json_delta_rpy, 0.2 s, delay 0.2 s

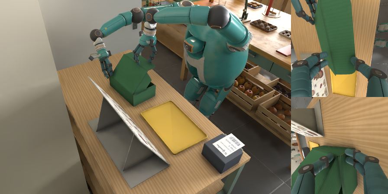R 656 -86 78, 0 71 -71, 5 -71 -70, 29, tips 0 -24 145, 12 22 146, -12 23 147. L 510 47 203, 18 0 -98, -98 4 -18, 57, tips 0 37 146, 12 -37 146, -12 -36 147. Base. Camera 1040 993 888, -38 -66 -65, -87 48 2

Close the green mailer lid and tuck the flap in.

{"right": {"position": {"x": -2.0, "y": 9.6, "z": -9.6}, "grip": 0.19, "thumb": {"thumb_x": 0.0, "thumb_y": 4.9, "thumb_z": -1.6}, "index": {"index_x": 0.0, "index_y": -3.1, "index_z": -0.9}, "middle": {"middle_x": 0.0, "middle_y": -2.6, "middle_z": -0.9}}}
